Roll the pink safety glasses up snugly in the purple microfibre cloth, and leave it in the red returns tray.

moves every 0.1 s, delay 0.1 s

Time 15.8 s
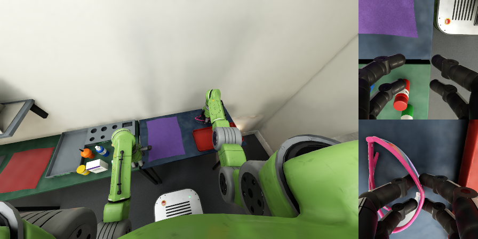C555 R551686379500600500526500404001t518491647i518508648m482509647r482491647e549610302 L445672301500600500520500402031t518523647i518476647m482476647r482524647e451624226 E489554

R500494499i500477486m500476486r500524486
R500484499i500478487m500477487r500523487
R498476498
R494472496
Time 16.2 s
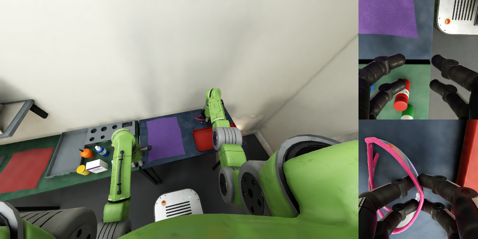C555 R551682379500600501526501404000t518492646i518506646m482507646r482493646e549609301 L445672301500600500520500402031t518523647i518476647m482476647r482524647e451624225 E489554

R491475494
R489482493
R491490494
R496495497
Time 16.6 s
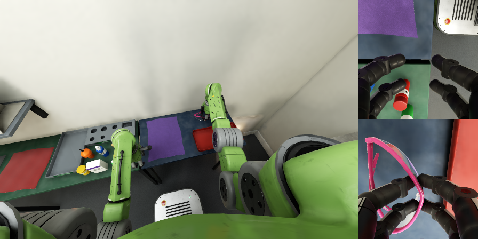C555 R548673377500600501526501404000t518492646i518506646m482507646r482493646e547607299 L445672301500600500520500402031t518523647i518476647m482476647r482524647e451624226 E489554

R499498499
hold
hold
R490499493
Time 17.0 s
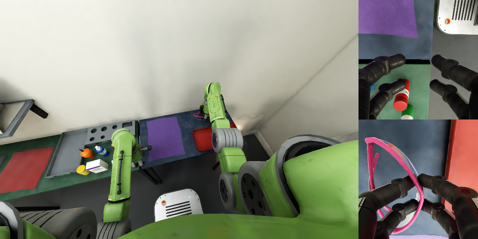C555 R547673376500600500526500404000t518492646i518506646m482507646r482493646e547606299 L445672301500600500520500402031t518523647i518476647m482476647r482524647e451624226 E489554

R479500487500501500500
R468500481
R460500477
R455501474500501500500
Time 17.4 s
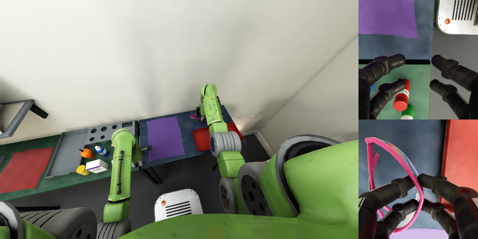C555 R536673370500600500525501403000t518492646i518506646m482507646r482493646e543609292 L445672301500600500520500402031t518523647i518476647m482476647r482524647e451624225 E489554

R454501474
R454501474499501500500
R454501474499502500500
R454501473
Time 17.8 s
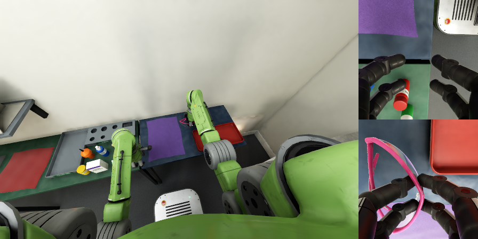C555 R517673360501600500524500403000t518492646i518506646m482507646r482493646e537612284 L445672301500600500520500402031t518523647i518476647m482476647r482524647e451624226 E489554

R454501473
R454501473500501501500
R454501474e487500492
R455501474499501501500
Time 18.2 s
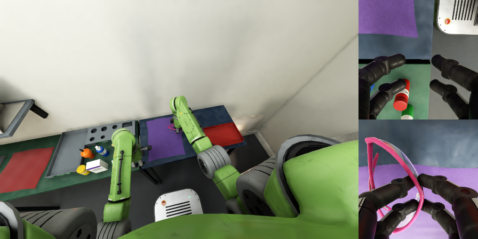C555 R499674350501600501522500403000t518492646i518506646m482507646r482493646e533614280 L445672301500600500520500402031t518523647i518476647m482476647r482524647e451624226 E489554

R457502475
R465506480500501501500
R475511486
R485516490
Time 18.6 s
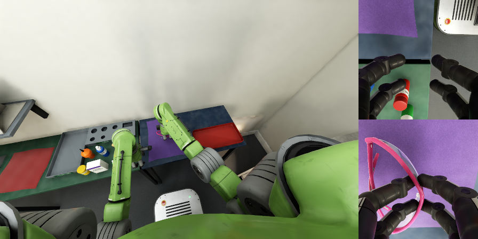C555 R480676340500600500521500402000t518492646i518506646m482507646r482493646e527615278 L445672301500600500520500402031t518523647i518476647m482476647r482524647e451624226 E489554

R492518494
R498519497
R500516499
R500509500
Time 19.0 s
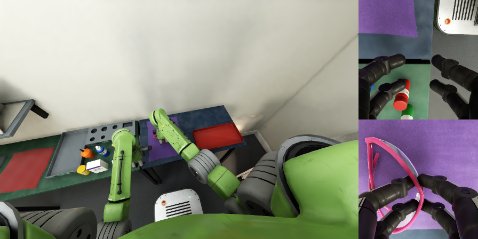C555 R476684337500600500521500402000t518492646i518506646m482507646r482493646e525618278 L445672301500600500520500402031t518523647i518476647m482476647r482524647e451624226 E489554

Rt501516491i499478488m499478488r499522488
hold
hold
hold
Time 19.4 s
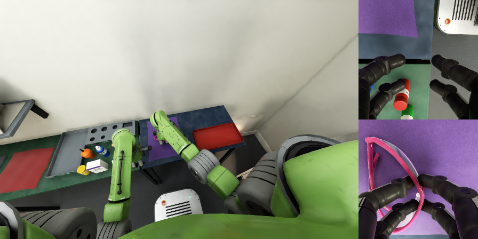C555 R476687337500600500521500402000t518492646i518506646m482507646r482493646e525619278 L445672301500600500520500402031t518523647i518476647m482476647r482524647e451624226 E489554

hold
R502499499
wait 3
Rt500508496i500488494m500488495r500512495
Rt500501500i500499500m500499500r500501500
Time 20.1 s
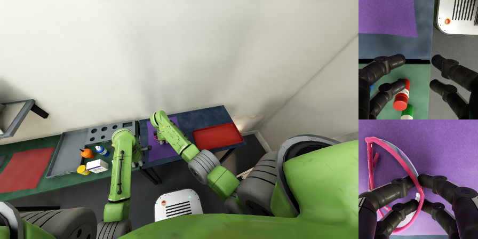C555 R476687337500600500521500402000t518492646i518506646m482507646r482493646e525619278 L445672301500600500520500402031t518523647i518476647m482476647r482524647e451624226 E489554

Rt500499500i500501500m500501500r500499500
R501500499t500499500i500501500m500501500r500499500
Rt500498499i500501499m500502499r500499499
Rt500498499i500502499m500502499r500498499
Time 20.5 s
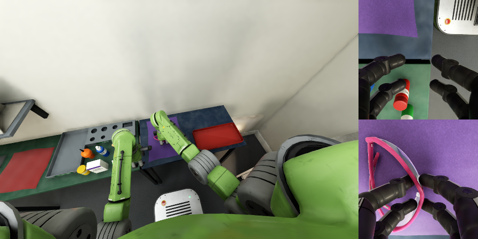C555 R476687337500600500521500402003t518490646i518509647m482509647r482490647e525619278 L445672301500600500520500402031t518523647i518476647m482476647r482524647e451624226 E489554

Rt500491500i500511500m500510500r500490500
Rt500486500i500515500m500514500r500486500
Rt500490501
Ri500507500m500507500
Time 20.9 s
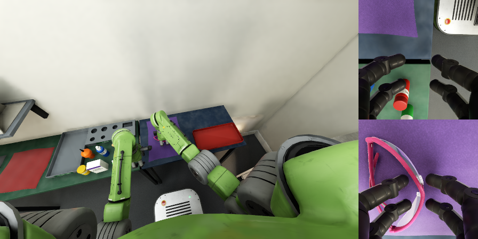C555 R476687337500600500521500402028t518477646i518521646m482521646r482479646e525619278 L445672301500600500520500402031t518523647i518476647m482476647r482524647e451624226 E489554

hold
hold
R501494499
R501484499
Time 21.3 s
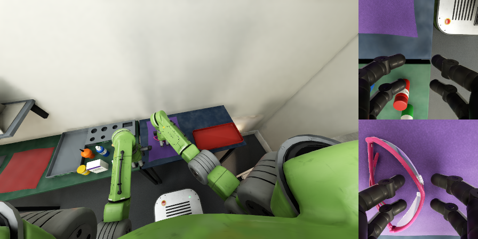C555 R476686337500600500521500402031t518477647i518524646m482524646r482476646e525619278 L445672301500600500520500402031t518523647i518476647m482476647r482524647e451624226 E489554

R506479496t500499500
R516482489
R527490482 L506502503
R536499476 L515507509
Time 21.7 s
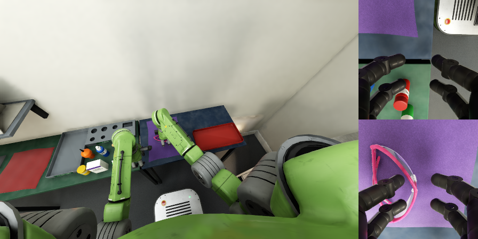C555 R481679334499600501521501402032t518476647i518524646m482524646r482476646e528617275 L445673302500600500520500402031t518523647i518476647m482476647r482524647e451624226 E489554

R540504474 L521512515e499508515
R538505476e525499471 L525515519e499508518
R531504480 L524514518e501506518
R522503485 L520511515e501504515
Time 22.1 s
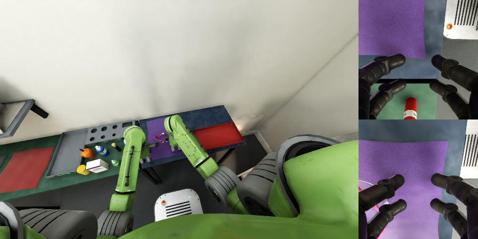C555 R497680323499600501521501402032t518476647i518524646m482524646r482476646e541618259 L455679310499600500520500402031t518523647i518476647m482476647r482524647e450627234 E489554

R513502491 L514508510
R505501496 L506503504
hold
hold
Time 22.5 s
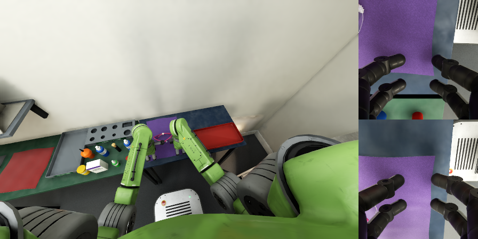C555 R501681321499600500521500402032t518476647i518524646m482524646r482476646e544618257 L459681313499600500520500402031t518523647i518476647m482476647r482524647e451628237 E489554

hold
R500507499 L500508500
R500516500 L500516501
R500519500 L499518501
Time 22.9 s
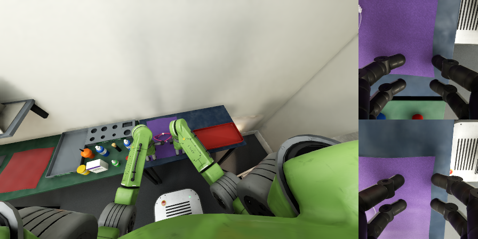C555 R501683321500600500521500402032t518476647i518524646m482524646r482476646e544618257 L459683313500600500520500402031t518523647i518476647m482476647r482524647e451628237 E489554

R499517500 L499516501
R499513499 L500513499
R500510498 L500510499
R501509499 L500509499
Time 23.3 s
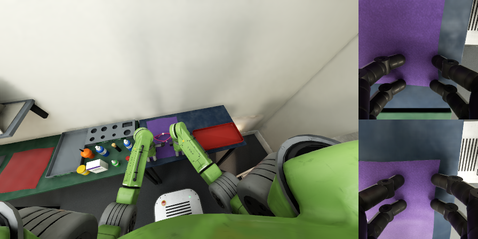C555 R500690321500600500521500402032t518476647i518524646m482524646r482476646e543622257 L459691313500600500520500402031t518523647i518476647m482476647r482524647e451631236 E489554

R501508499 L500508499
R501506499
Ri500500501m500500501 L500507498
Rr500500501 L500507499
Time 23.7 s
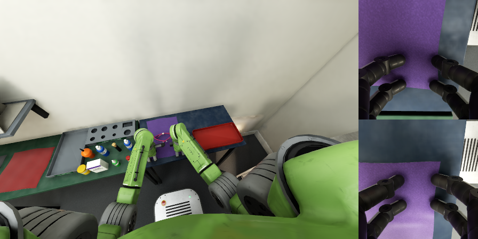C555 R500691322499600501521501402031t518476646i518523646m482523646r482476646e543622259 L458691315500600501520501402030t518523646i518476646m482476646r482523646e451631238 E489554

Lt500501500
Rt500502500i500499501m500499501r500502500 Lt500498500i500502500m500502500r500498500
Rt500505500i500496500m500496500r500505500 Lt500496500i500504500m500504500r500496500
hold
Rt500505500i500496500m500496500r500504500 Lt500497501i500504501m500504501r500497501
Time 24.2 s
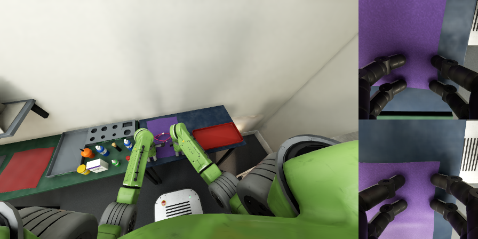C555 R500691322499600500521500402026t518479646i518521646m482521646r482479646e543622259 L458691314500600501520501402025t518520646i518479646m482479646r482521646e451631238 E489554

R501506499t500504500i500497500m500496500r500504500 Lt500497501i500504501m500504501r500497501
Rt500504501i500497501r500504501 Lt500497501i500504501m500504501r500497501
Rt500504501i500497501m500497501r500504501 Lt500496500i500505500m500505500r500496500
Rt500504500i500497501m500497501r500504500 Lt500496500i500505500m500505500r500496500
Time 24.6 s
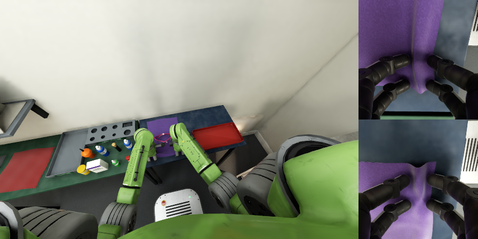C555 R500691322499600501521501402018t518484646i518518646m482517646r482483646e543622258 L459691315500600501520501402018t518517646i518483647m482483647r482518646e451631238 E489554

Rt500505500i500496501m500496501r500505500 Lt500496500i500505500m500505500r500496500
Rt500505500i500496500m500496500r500505500 Lt500496500i500504500m500504500r500496500
Rt500504500i500496500m500496500r500504500 Lt500497501i500504501m500504501r500497501
Rt500504500i500496500m500496500r500504500 Lt500497501i500504501m500504501r500497501
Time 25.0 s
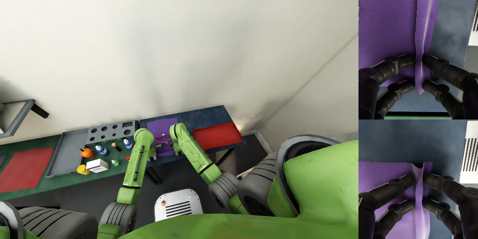C555 R500691322499600501521501402007t518490646i518513646m482513646r482488646e543622258 L459691314500600501520501402007t518512646i518488646m482489646r482513646e451631238 E489554

Rt500504501i500497501r500504501 Lt500502500i500499500m500504500r500496500
Rt500504501i500497501m500497501r500504501 Li500499500m500505500r500495500
Rt500504500i500496500m500496500r500505500 Lm500505500r500495500
Rt500500499i500495500m500495500r500506500 Lm500500501r500498500
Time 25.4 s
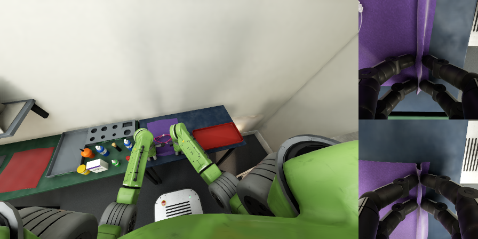C555 R500691322499600501521501402000t518494647i518510647m482510647r482492647e543622258 L459691315500600501520501402007t518512646i518488646m482492646r482509646e451631238 E489554

Ri500499499m500494499r500507499 Lt500492497i500512495m500511494r500489494
Rt500502499i500498499m500498499r500503499 Lt500484493i500523488m500523487r500477487
Rt500512496i500487494m500486494r500514493 Lt500478489i500531482m500531480r500469481
Rt500519491i500476487m500475486r500525485 Lt500482490i500527484
